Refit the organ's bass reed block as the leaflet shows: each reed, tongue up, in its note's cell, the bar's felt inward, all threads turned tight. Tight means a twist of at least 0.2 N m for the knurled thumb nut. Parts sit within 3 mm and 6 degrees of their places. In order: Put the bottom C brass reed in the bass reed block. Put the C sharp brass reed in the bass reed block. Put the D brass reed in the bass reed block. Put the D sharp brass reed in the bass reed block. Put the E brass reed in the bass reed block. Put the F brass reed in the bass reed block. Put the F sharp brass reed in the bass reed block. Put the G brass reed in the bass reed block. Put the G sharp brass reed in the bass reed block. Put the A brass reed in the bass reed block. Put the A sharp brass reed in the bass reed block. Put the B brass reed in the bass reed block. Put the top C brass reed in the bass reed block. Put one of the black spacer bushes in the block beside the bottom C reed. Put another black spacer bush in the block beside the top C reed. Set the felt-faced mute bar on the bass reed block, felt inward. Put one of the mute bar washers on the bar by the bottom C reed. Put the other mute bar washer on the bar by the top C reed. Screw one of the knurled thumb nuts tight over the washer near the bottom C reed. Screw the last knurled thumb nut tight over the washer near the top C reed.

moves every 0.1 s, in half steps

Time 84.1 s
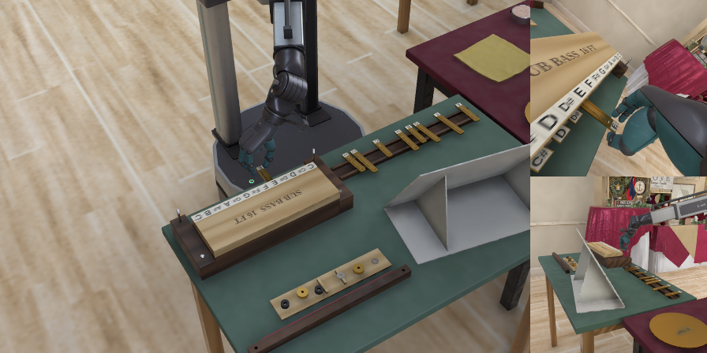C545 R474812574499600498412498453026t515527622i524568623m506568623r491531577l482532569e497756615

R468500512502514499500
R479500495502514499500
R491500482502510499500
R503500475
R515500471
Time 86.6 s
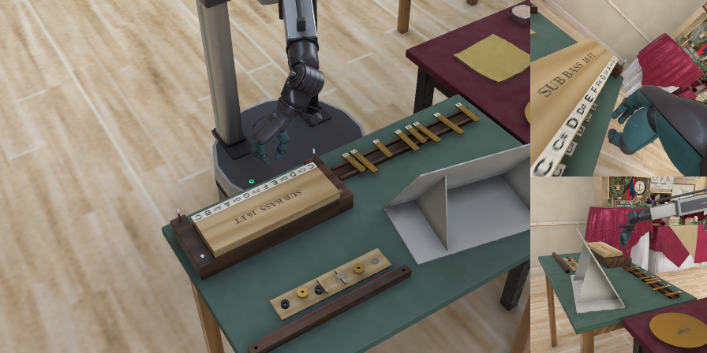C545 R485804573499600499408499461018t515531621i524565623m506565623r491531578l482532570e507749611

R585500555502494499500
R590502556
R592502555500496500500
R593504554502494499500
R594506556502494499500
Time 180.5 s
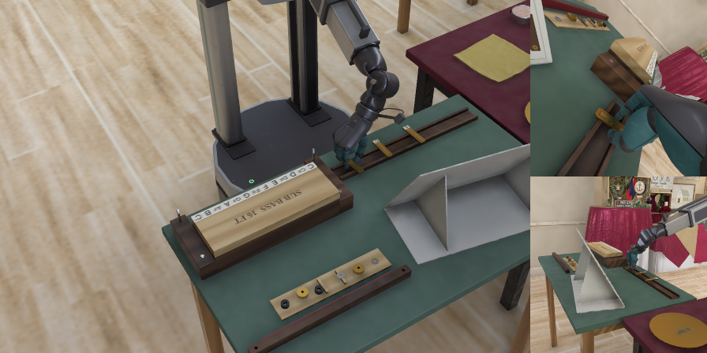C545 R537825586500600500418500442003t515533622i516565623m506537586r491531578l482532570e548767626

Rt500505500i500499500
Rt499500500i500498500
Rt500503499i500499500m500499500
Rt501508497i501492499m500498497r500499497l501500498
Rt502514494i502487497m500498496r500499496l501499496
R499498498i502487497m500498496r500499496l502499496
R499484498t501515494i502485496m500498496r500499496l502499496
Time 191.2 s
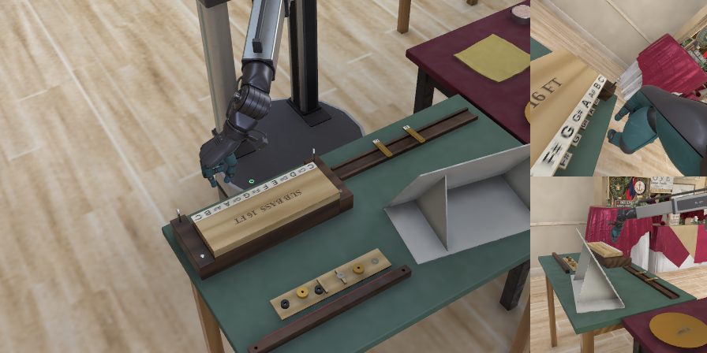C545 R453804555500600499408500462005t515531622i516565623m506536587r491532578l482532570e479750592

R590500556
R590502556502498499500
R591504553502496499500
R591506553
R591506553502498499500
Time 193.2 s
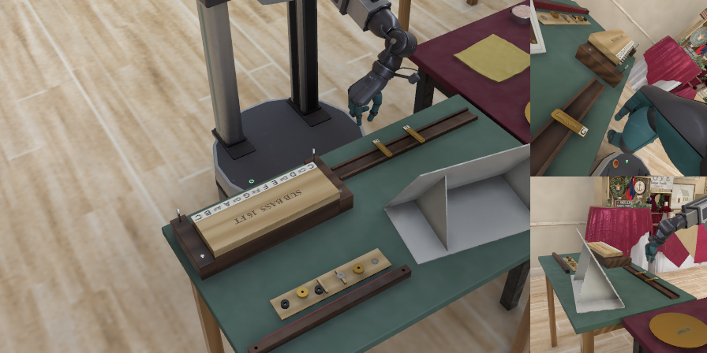C545 R548810611499600499411499454006t515530622i516565623m506536587r491532578l482532570e558754648

R594512535501496497500
R596514534502496499500
R588512529
R574510525
R554508518
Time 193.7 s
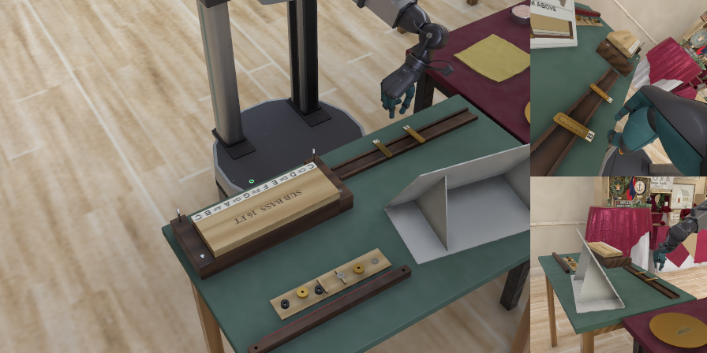C545 R573813621499600499412499452006t515530622i516565623m506536587r491532578l482532570e578756655

R534504511
R516502503
R506502500
hold
hold
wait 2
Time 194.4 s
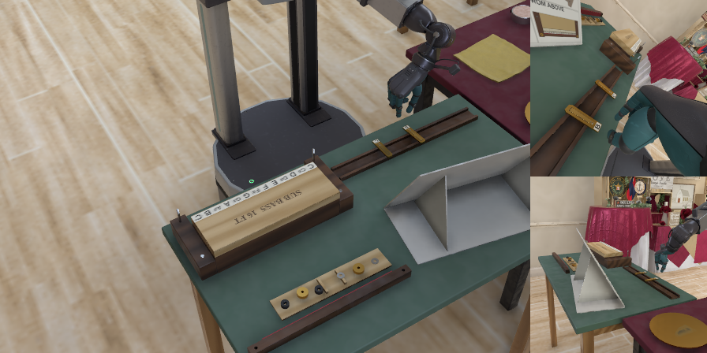C545 R577814622500600500412500452006t515530622i516565623m506536587r491532578l482532570e582757655

hold
R499500496
hold
R497500497
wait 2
R505508485500498500500
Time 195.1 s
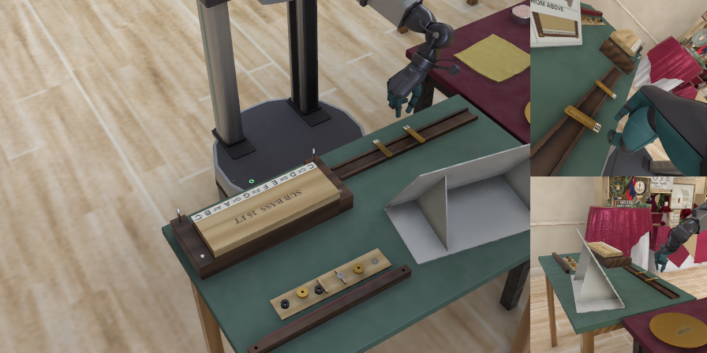C545 R577814622500600500412500452006t515530622i516565623m506536587r491532578l482532570e582757655

R513518472
R522528457500496500500
R526534450500494500500
R520534458
R513530473499498498500
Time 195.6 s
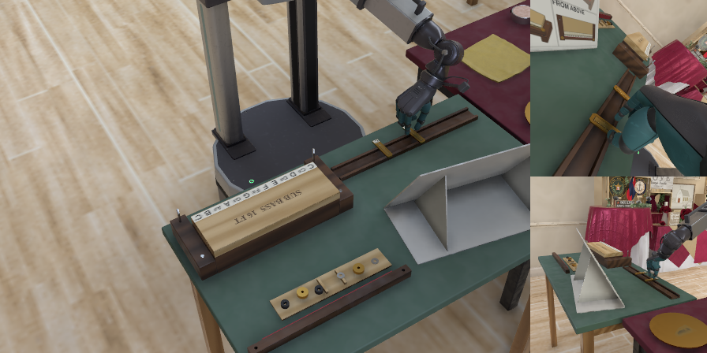C545 R582822611499600500414500449006t515530622i516565623m506536587r491532578l482532570e587764646

R506526487
R500520496
hold
R499502498
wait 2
Rt500504500i499500500
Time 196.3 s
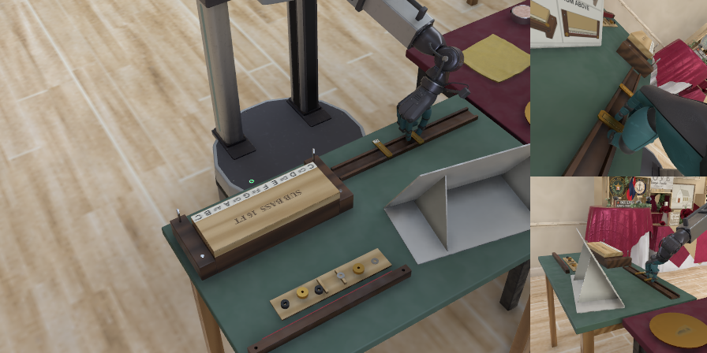C545 R583826610500600500414500449006t515530622i516565623m506536587r491532578l482532570e588767645

Rt500506500i500499500
hold
Rt500505500i500497500
Rt500502499i500498500
Rt501507497i501492499m500499497r500499497l501500499
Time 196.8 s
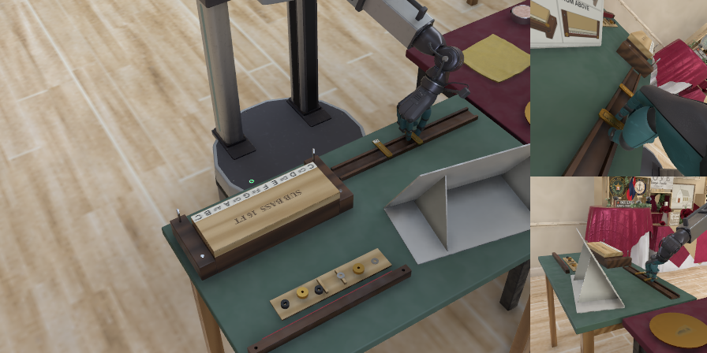C545 R583826610500600500414500449001t515535622i515565623m506536587r491532578l482532570e588767645

Rt501513494i502487497m500498496r500499496l502499496
Rt501514494i502486497m500498496r500499496
R499492498t501515494i502485496m500498496r500499496l502499496
R499476498m501498496r500499496l501499496
R497464499t502514495m501499496r500499496l501499496
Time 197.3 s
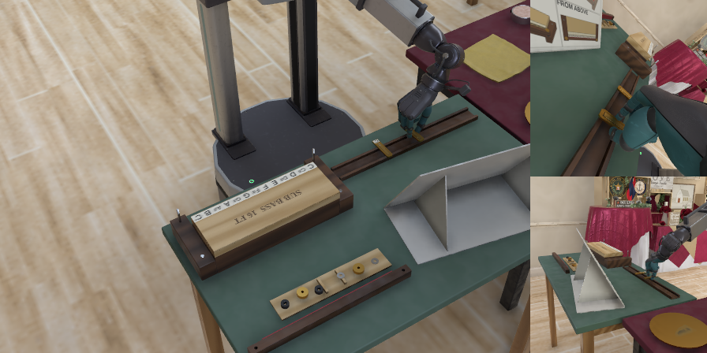C545 R583822610500600499414500449000t515536621i516564622m507533580r492530573l483531564e588765645

R497460497m500499496r500499496l501499496
R491462493m500499496r500499496l501500496
R481468488m500499496r500499496
R463472482m500499496r500499496l500500498
R445470474m500499496r500500496l500500498
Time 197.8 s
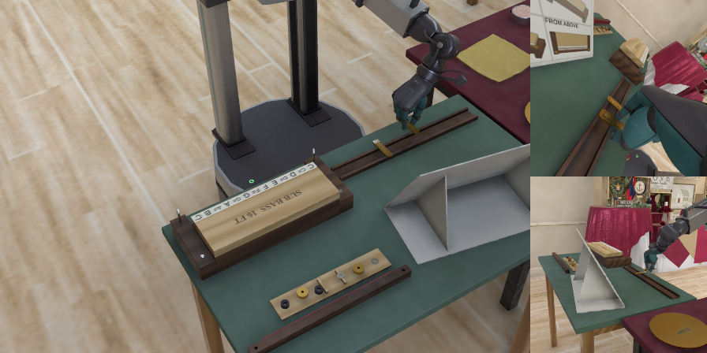C545 R578814608500600500414500449000t515536622i516563622m507532575r492529568l484530559e584757643

R429468465
R416468459m500500497r500500496l500501499
R408470456
R406472455
R406474455501502502500m500500498
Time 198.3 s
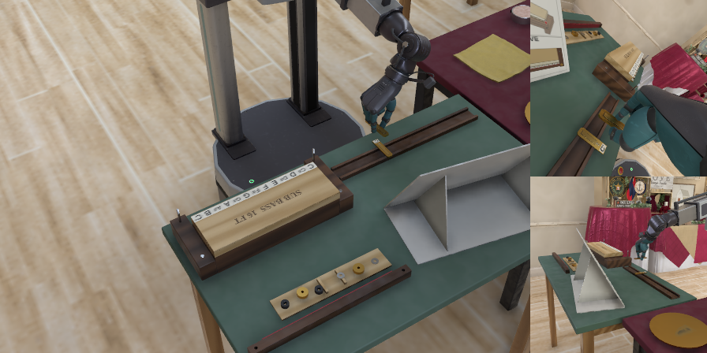C545 R553804596500600500414500449000t515536622i516563622m507532571r492528564l483531556e564750635

R406474455
R408476454
R406476456
R406478456
R408480456
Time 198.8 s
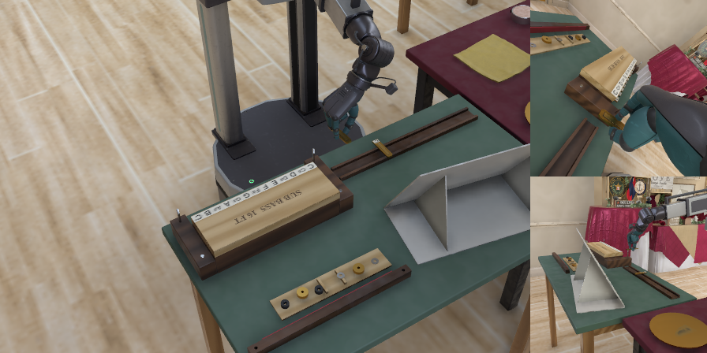C545 R527798584500600501414500449000t515536622i516563622m507532570r492528564l483531556e543744625

R411484457
R413490462500502500500
R412498465
R407504465
R404510466
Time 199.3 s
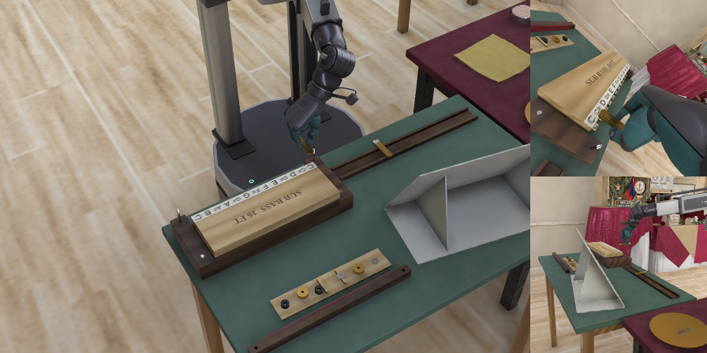C545 R505796575501600501414501450000t515536622i516563622m507532570r492528564l483531556e522742616

R401514465
R401516465
R402518467498502501500
R402518467
R401518465
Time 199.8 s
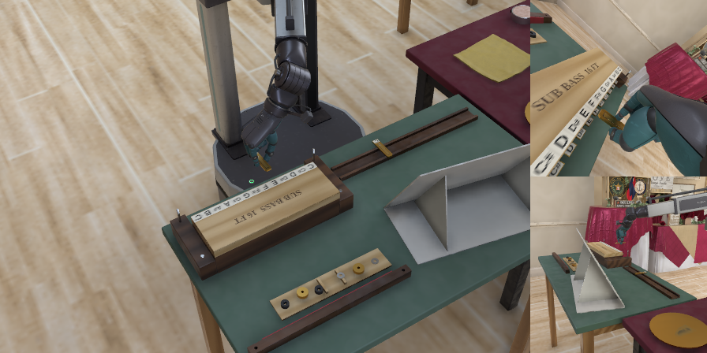C545 R475801565501600501413501450000t515536622i516563622m507532570r492528564l483531556e500746607

R401518465
R403518464
R405518463
R404520462
R409520462501502502500
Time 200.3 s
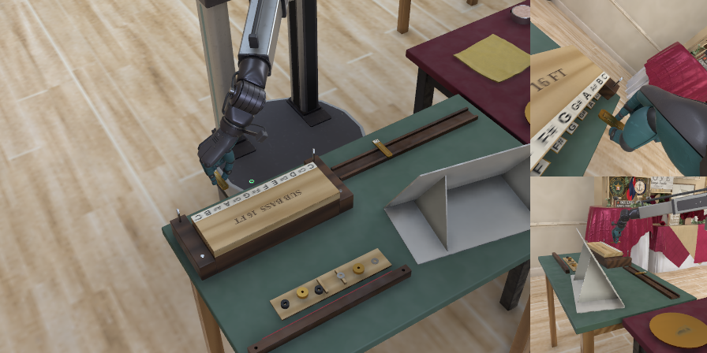C545 R450805557501600500413501450000t515536622i516563622m507532570r492528564l483531556e477750597

R421520461t503515495
R440520465
R459518471498500501500
R480516476
R494514479
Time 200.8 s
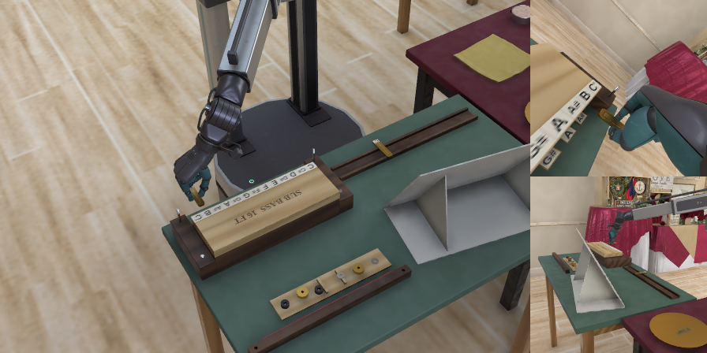C545 R435811548500600501413501451000t516536622i516563622m507532570r492528564l483531556e464755588

R503512480
R508510482
R508506488
R506502493
hold
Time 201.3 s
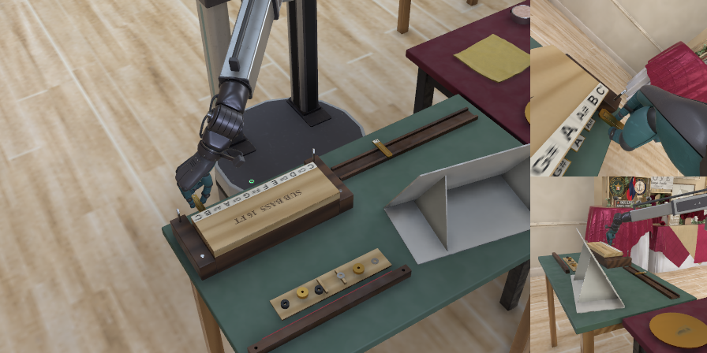C545 R436813544500600500413500451000t516536622i516563622m507532570r492528564l483531556e464757585

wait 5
R503500501
hold
hold
R502498499
hold
hold
R503498497501500502500
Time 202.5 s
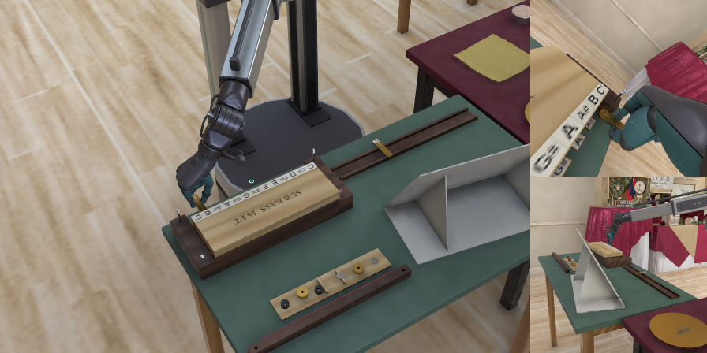C545 R437812545500600500413500451000t516536622i516563622m507532570r492528564l483531556e465757585

R505498492503498503500
R507498489
R507498491503500501500
R507498491
R507500489
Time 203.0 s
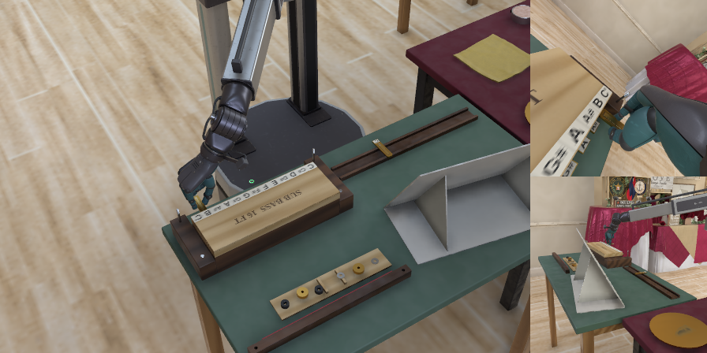C545 R438812543499600502413500451000t516536622i516563622m507532570r492528564l483531556e466757582

R507500489
R507500491
R507500491
R505500492
R505500490
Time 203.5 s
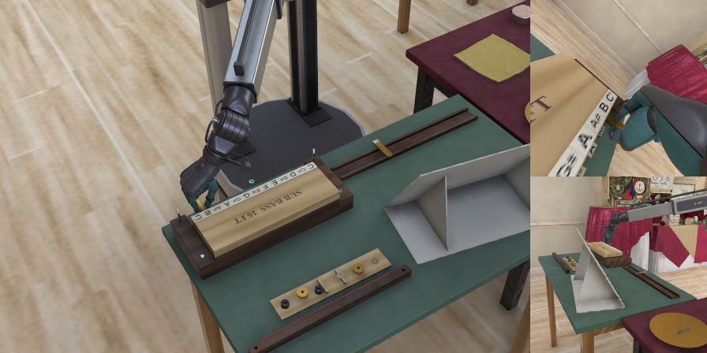C545 R439812540499600502413500451000t516536622i516563622m507532570r492528564l483531556e468757580

R505500490
hold
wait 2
Rt500508497i501493498
Rt499500500i500499500r500500501
Rt500499500i500501500r500500501
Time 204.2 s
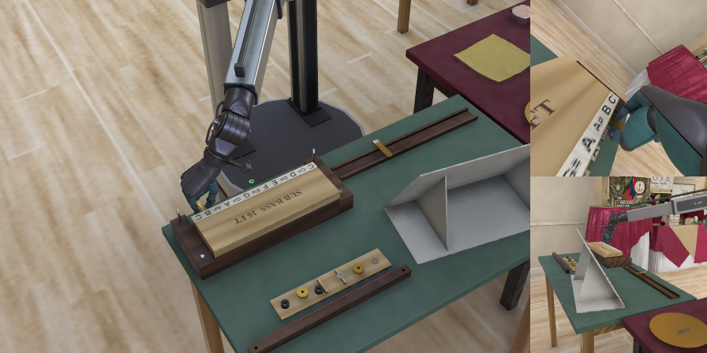C545 R440812539499600502413500451000t515535622i515564622m507532570r492528565l483531556e468757578

Rr500500499
Rt501499500i500501500r500500499
hold
Rt500497500i500503500
Rt500498500i500502500
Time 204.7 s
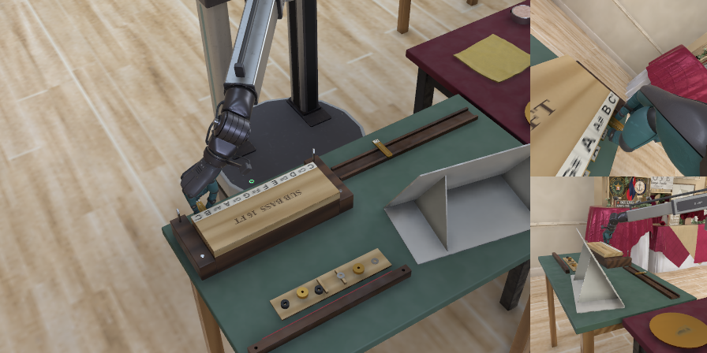C545 R440812539499600502413500451001t516533622i515566623m507532570r492528565l483531557e468757578

Rt500497500i500502500m500500503r500500502l500500502
Rt500495499i500502500m500501507r499501505l500499505
R498500507m500500508r499501505l500500509
R491500521t500497500m500503508r500501504l500500506
R480500538i500499500m500502505r500501503l500500505
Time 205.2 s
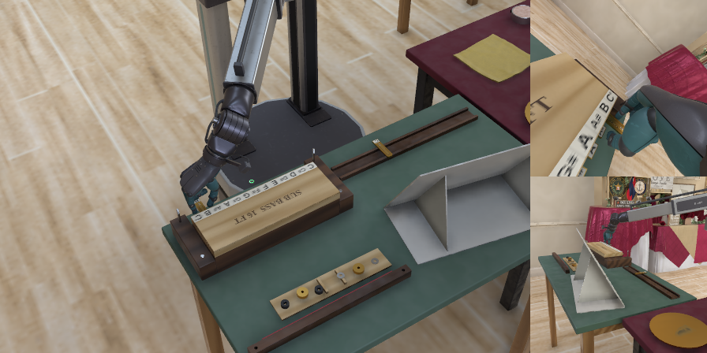C545 R439812541499600502413500451009t515527622i516569623m507533578r492529571l483531563e467757580

R471498554m500501504r500501503l500502507
R480500555498494501500m499501503r500501503
R501504542497484499500m499501503r500501503l500502504
R517504523497482499500m500501503r500501503l500501502
R521504505497488499500m500501503l500500502
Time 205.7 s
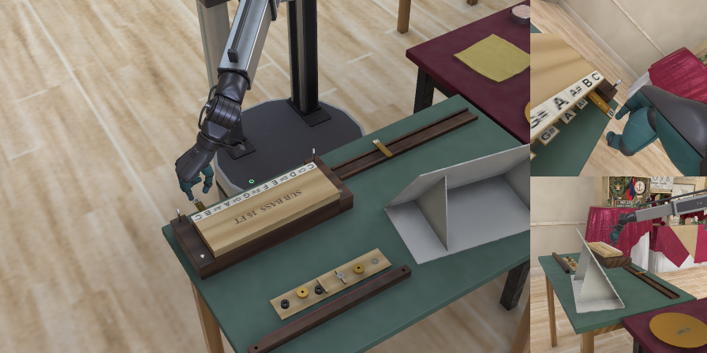C545 R436813552499600500418499443010t515527622i516568623m506535583r492531577l482532569e464757594

R519502488499494498500m500501503
R519498476
R521496466
R522496462
R519496465
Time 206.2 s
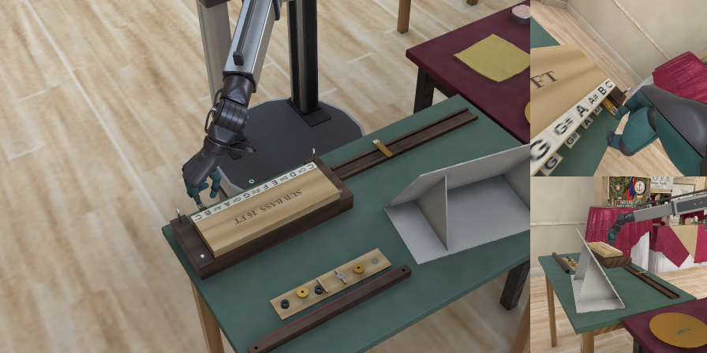C545 R441812546500600500419500441010t515527622i516568623m506536586r492532578l482532571e467757589

R516496470
R513496478
R511496483
R507498489
hold
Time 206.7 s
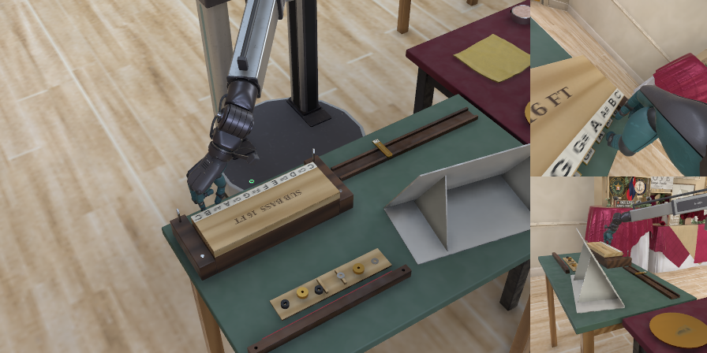C545 R444812541500600500419500441010t515527622i515568623m506536586r492532578l482532571e470756584

R503500497
hold
hold
R495494510t500503500i500501501
R490486523i500499500
R488474526i500498500
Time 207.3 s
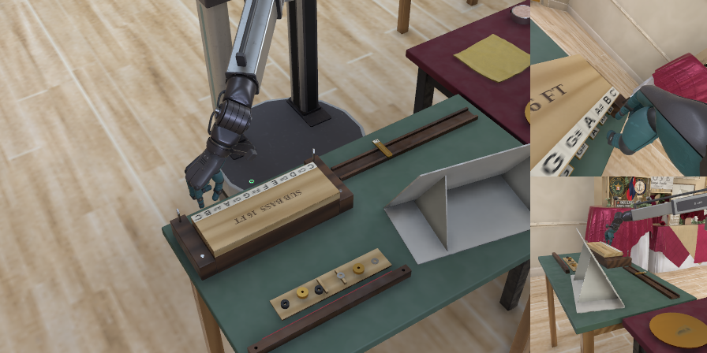C545 R443809544500600500419500441008t515529622i515568623m506536586r492532578l482532571e469755586

R492468524t500503499
R504470526t500507498i501494499m500500498r500499497l501500498
R518474530t499500500i500499500m500500501r499500500l500501500
R536476540t500501500i500499500m500500501
R553480550500502500500t500505498i500495499m500499499r500499498l501500499
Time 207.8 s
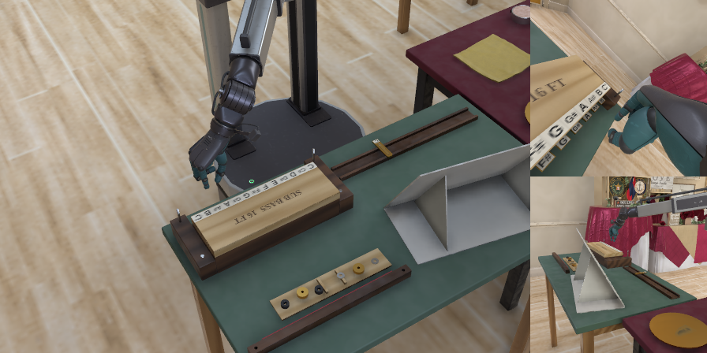C545 R448802553500600500419500441003t515532621i516565623m506536587r491532578l481533570e472748595

R571484558500504500500t500498500i500501500m500501500r501500500l501500501
R583490560t500497501i500501500r501500500
R587496561503504501500m500501501r500500501
R590502558i500501500
R593506554502504499500
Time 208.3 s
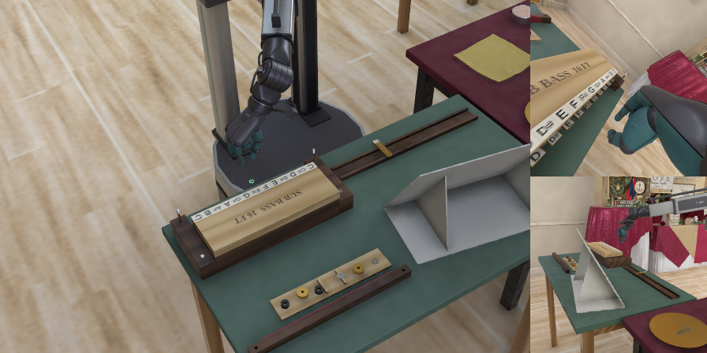C545 R470800570499600499417499444005t515530622i516565622m506537587r492531579l482532571e491746611

R595510552
R595514552502504499500
R596518549
R595518547502504499500
R595516547
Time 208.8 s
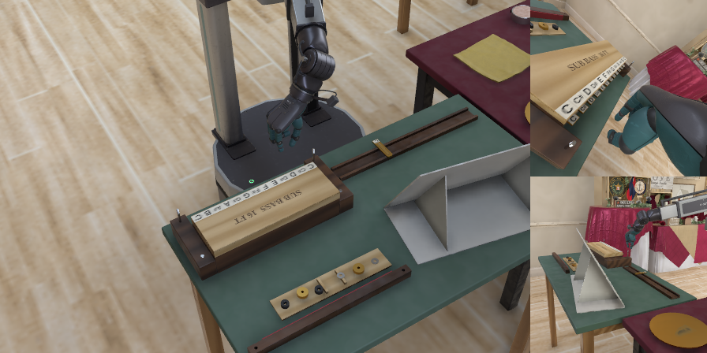C545 R496804584499600499415499447005t515530622i516565622m506537587r492531579l482532571e513748625

R597518547501504497500
R599518546
R599516541502502499500
R599516541502504499500
R599518541
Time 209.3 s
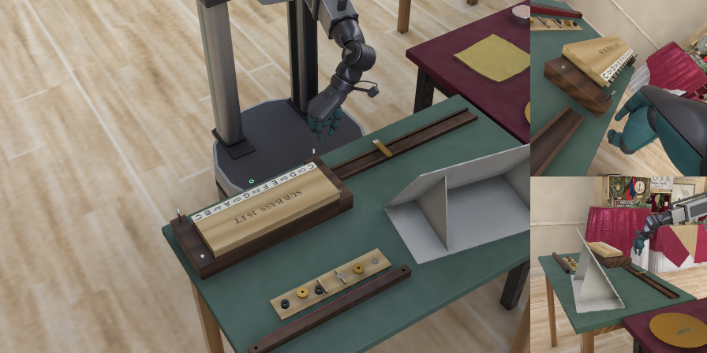C545 R523808596499600499414499450005t515530622i516565622m506537587r492531579l482532571e535751635

R598518540502504499500
R600518539
R600518539501502497500
R590518534501504497500
R578516530
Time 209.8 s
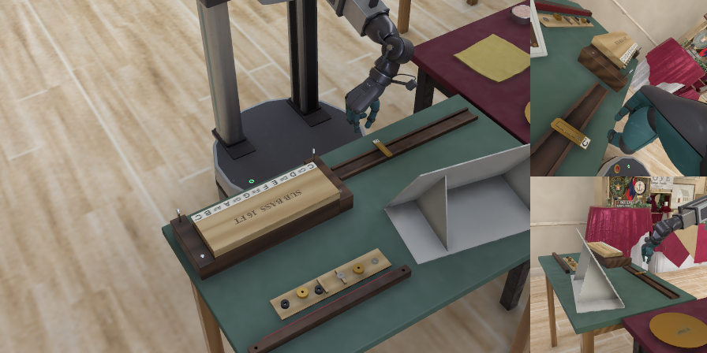C545 R548813607499600499412499452005t515530622i516565622m506537587r492531579l482532571e556755644

R557510521
R535506512
R517504504
R507502502
R504502499
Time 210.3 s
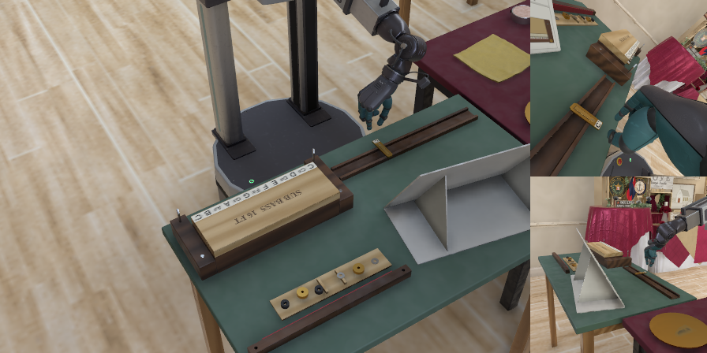C545 R555814610500600500412500452005t515530622i516565622m506537587r492531579l482532571e564757646

hold
hold
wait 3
R497500497
hold
hold
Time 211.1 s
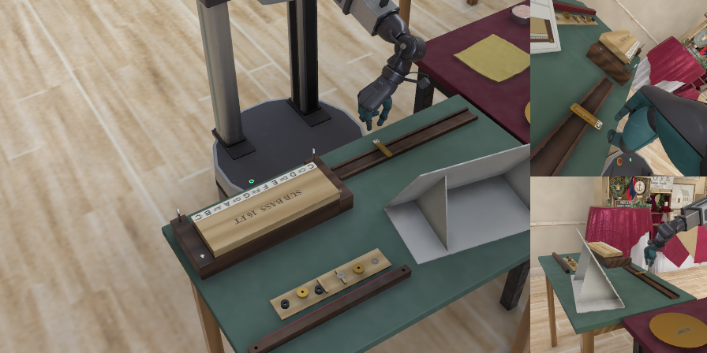C545 R555814610500600500412500452005t515530622i516565622m506537587r492531579l482532571e564757646

hold
R503508486
R508518471
R513528455500502500500
R514534448
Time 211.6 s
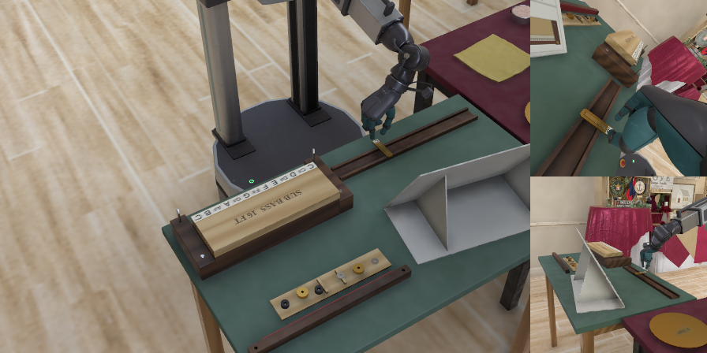C545 R557818603500600500412500453005t515530622i516565622m506537587r492531579l482532571e566760640

R512534457500502500500
R508532471
R503526486
R500520496
hold
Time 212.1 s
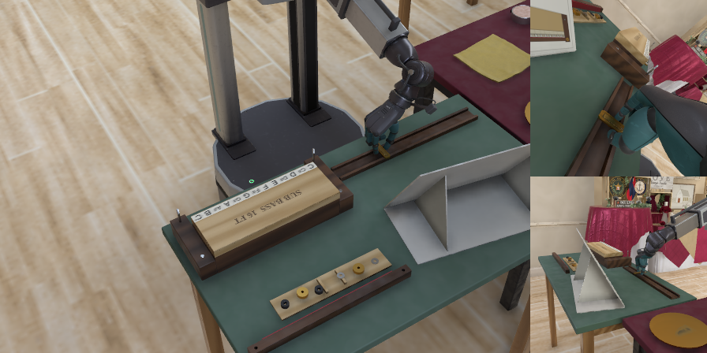C545 R559826598500600500411500454005t515530622i516565622m506537587r492531579l482532571e568767633

hold
hold
Rt500504500i499502500
Rt500505500i500501500
Rt500505500
Rt500505500
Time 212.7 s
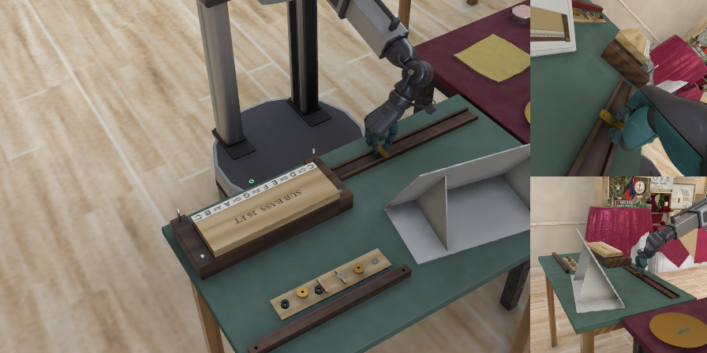C545 R559825598500600500411500454002t515534622i515566622m506537587r492531579l482532571e568767633

Rt500502500
Rt500501499i500502500
Rt501506497i501495499m500499498r500499497l501500498
Rt501512495i501490498m500498496r500499496l501499496
R499492498t501513495i501488498m500498496r500499496l502499496
